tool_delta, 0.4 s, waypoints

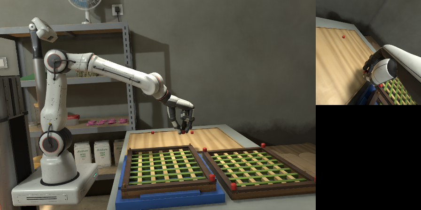R 104 297 1199, 12 99 6, 86 -13 49, 7, tips 21 51 177, 34 79 178, 9 81 178, -14 61 79, -31 59 72. Base. Camera 1171, -1 14 99, 100 6 0

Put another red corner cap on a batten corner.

R423471498496504471493t502514496i498492497m500494497r500500500l501500500 B500500500
